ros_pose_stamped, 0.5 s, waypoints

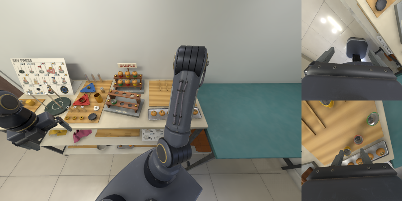R 309 -591 127, 0 1 -100, -91 -42 0, 52. L 420 148 250, 0 0 -100, 0 -100 0, 110. Base. Head -41 50. Camera 30 -52 687, 48 -42 -77, -66 -75 0
right_pose: {position: {x: 0.3093, y: -0.5910, z: 0.1273}, orientation: {x: -0.844, y: 0.537, z: 0.003, w: 0.001}}
right_gripper: {position: 0.0522}
left_pose: {position: {x: 0.4198, y: 0.1477, z: 0.2497}, orientation: {x: 1.000, y: 0.000, z: -0.001, w: 0.000}}
left_gripper: {position: 0.1100}
base: {forward: 0.0000, left: 0.0000, turn_left: 0.000}
head: {pan: -0.716, tilt: 0.874}

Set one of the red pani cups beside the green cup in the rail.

right_pose: {position: {x: 0.2887, y: -0.6218, z: 0.0757}, orientation: {x: -0.851, y: 0.526, z: 0.004, w: 0.001}}
left_pose: {position: {x: 0.4199, y: 0.1473, z: 0.2497}, orientation: {x: 1.000, y: 0.000, z: -0.001, w: 0.000}}
